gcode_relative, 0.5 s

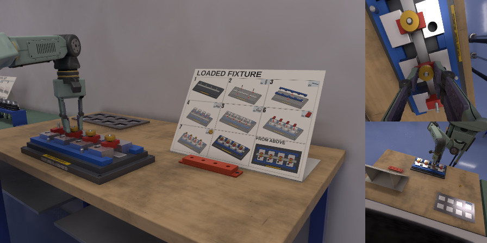R 523 -177 959, 0 0 -100, -98 21 0, 29. Base. Camera 95 -1037 1164, 72 66 -22, 67 -74 -2

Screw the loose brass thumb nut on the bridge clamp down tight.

G91 G1 X0.4 Y0.6 Z0.1 A0.1 B0.0 C-26.2 S0.3
